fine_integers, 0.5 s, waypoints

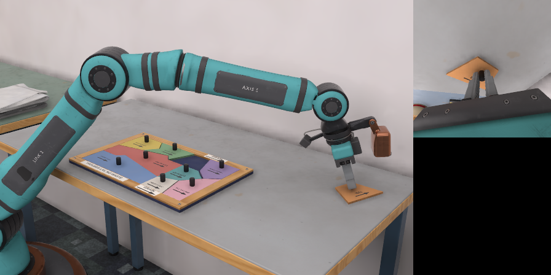R 460 -921 24, 11 -30 -95, 94 35 0, 13. Camera -720 -1169 586, 81 46 -36, 50 -87 0
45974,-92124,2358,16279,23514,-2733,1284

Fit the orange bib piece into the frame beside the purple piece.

45863,-91264,5741,16764,23231,-2804,0
